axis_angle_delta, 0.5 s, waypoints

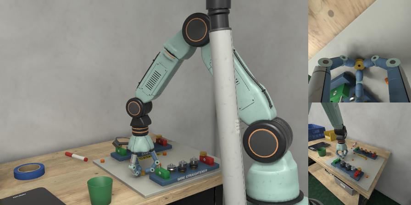R 386 169 19, 0 -1 -100, 38 -92 0, 21, tips 0 -19 132, 15 9 132, -16 9 132. Base. Camera -599 803 509, 80 -57 -19, -58 -81 -2

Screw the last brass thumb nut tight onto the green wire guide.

position: 0.0 0.0 1.2; rotation: 0.40 -0.18 0.90 1.1; gripper: 0.6; thumb: 0.0 0.5 -0.3; index: -0.8 -0.4 -0.5; middle: 0.8 -0.4 -0.5
base: 0.0 0.0 0.0
